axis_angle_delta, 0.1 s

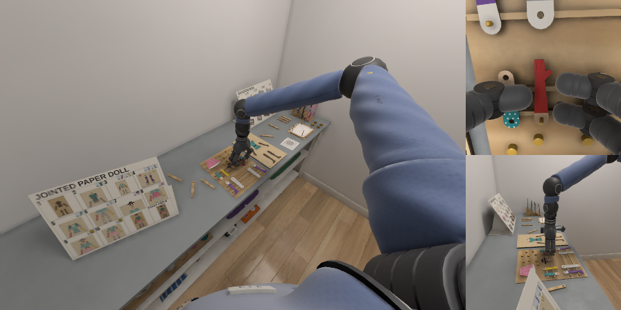R 782 -224 25, 0 -1 -100, -42 91 -1, 19, tips 0 -21 159, 15 20 160, -15 20 160. Base. Camera 138 -24 729, 70 -16 -69, -22 -97 0

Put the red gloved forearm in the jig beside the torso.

position: 0.0 -0.1 -0.4; rotation: 0.85 -0.41 0.32 0.1; thumb: 0.0 0.0 -0.1; index: 0.0 0.0 0.0; middle: 0.0 0.0 0.0
